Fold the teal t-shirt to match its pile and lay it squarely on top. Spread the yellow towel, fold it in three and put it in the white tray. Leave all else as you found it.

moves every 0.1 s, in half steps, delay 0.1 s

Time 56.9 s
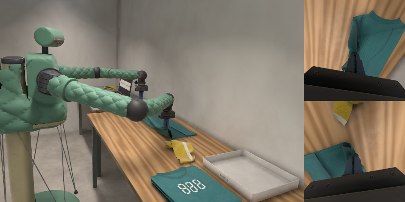C513 R532642641498600499408498461004e483576525 L482615747499600500590501544003e367563801

R513502506495518505500 L537522522498494504500
R513504505495518507500 L539524521498494502500
R511506505495520507500 L539524519498494502500
R511504505495520507500 L537524520500494504500
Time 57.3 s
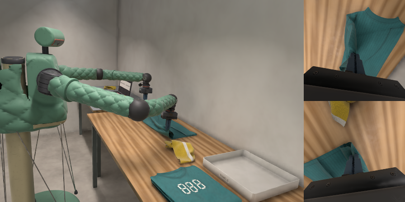C513 R536644642492600496403491475004e484577530 L491621752496600498588505548003e373566797

R511504505495520507500 L537526520500494504500
R509506507495518507500 L535526520498494502500
R509506507493518505500 L534528518498494502500
R509506505493518505500e512506545 L530530518498494504500e548514464
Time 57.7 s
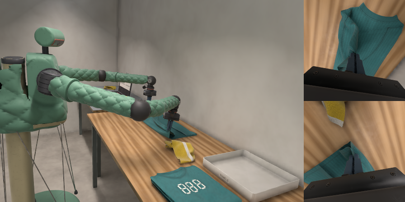C513 R539646644486599493402485490004e486578535 L500628757493600496585508552003e380569792

R509508505493518507500e510508545 L530530516498496504500
R509508505491516507500e510510551 L530530516498496504500
R509510505491516507500e508512549 L530534514498494504500
R509510505493516507500 L528536517498494504500
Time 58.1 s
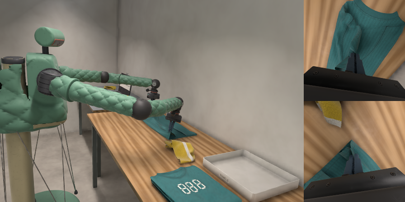C513 R541649645480597489402480504004e487579541 L507635760489599494583512555003e387571787

R506512503491516507500 L528538515499494506500
R506512503491516507500 L526540513499494506500
R505512505491516507500 L526540513498494504500
R505512505493514507500 L522538513498496504500
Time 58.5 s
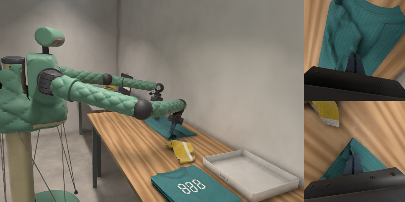C513 R543652645473595486404475515004e488580547 L513643763485599492580517558003e395575780

R504510503493512507500 L520534512500496504500
R502508502495510505500 L513526508500496502500
R500506502496506502500 L509516505
R498500502498504500500 L500506504500500500500
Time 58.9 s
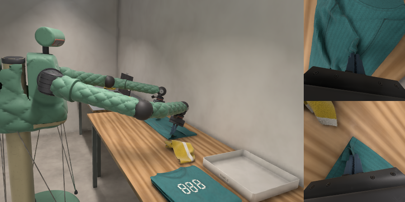C513 R545655646467593484408472526004e488582552 L518652766482598491577520560003e401579773

L498500500
hold
hold
hold
hold
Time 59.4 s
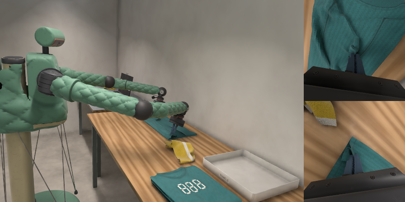C513 R545655646467593484408472527004e488582553 L519653766482598491577520560003e402580772

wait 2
R494502499 L496508500
R492506497500500500517 L494518499500498500517
L494514499
L496502500500500500500
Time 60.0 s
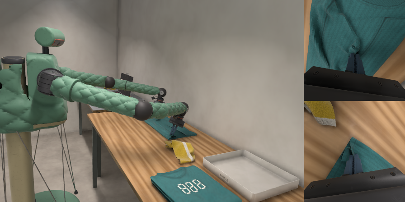C513 R544656646467593484408472527004e488583553 L518655766482598491577520561003e402581772

hold
R498496500500500500516 L498496500500500500516
R502494502 L502496502
R508492501500500500506 L507494505500500500506
